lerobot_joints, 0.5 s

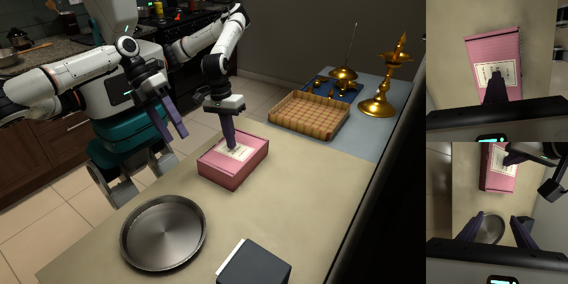R joints 120 30 -85 123 -91 91 -2, 424 -65 187, 54 6 -84, 83 8 55, 70. L joints 123 26 -114 101 -74 74 -16, 486 104 88, 21 2 -98, -97 -9 -21, 0. Torso joints 268. Camera 923 -416 613, -56 56 -60, 73 68 -5
{"right_j1.pos": 119.6, "right_j2.pos": 30.0, "right_j3.pos": -84.9, "right_j4.pos": 122.9, "right_j5.pos": -90.7, "right_j6.pos": 91.2, "right_j7.pos": -1.8, "right_grip.pos": 55, "left_j1.pos": 123.5, "left_j2.pos": 26.3, "left_j3.pos": -113.7, "left_j4.pos": 101.2, "left_j5.pos": -73.6, "left_j6.pos": 74.1, "left_j7.pos": -16.0, "left_grip.pos": 0, "t1.pos": 268.1}

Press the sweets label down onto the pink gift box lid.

{"right_j1.pos": 119.8, "right_j2.pos": 29.5, "right_j3.pos": -85.2, "right_j4.pos": 122.7, "right_j5.pos": -90.8, "right_j6.pos": 91.6, "right_j7.pos": -1.4, "right_grip.pos": 55, "left_j1.pos": 124.3, "left_j2.pos": 27.1, "left_j3.pos": -114.6, "left_j4.pos": 106.5, "left_j5.pos": -74.5, "left_j6.pos": 72.4, "left_j7.pos": -11.9, "left_grip.pos": 1, "t1.pos": 268.2}
